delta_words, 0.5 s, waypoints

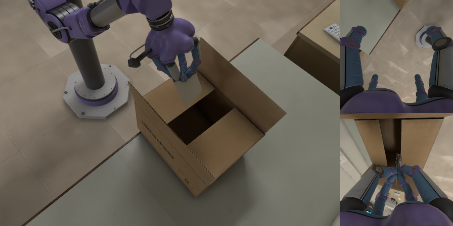R 78 567 424, 38 92 -11, 10 8 99, 3, tips 0 -11 178, 12 0 178, 1 11 178, -11 0 177. L 195 486 776, 0 100 0, -78 0 -62, 195, tips 0 110 179, 110 0 179, 0 -110 179, -110 0 179. Camera 971, 6 88 46, 100 -7 0

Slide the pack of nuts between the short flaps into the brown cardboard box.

R right 38 down 23 near 19 tipnear 5 cw 1 tipleft 7 close 3t500509495i490497494m498489494r516501489 L right 0 tipaway 0
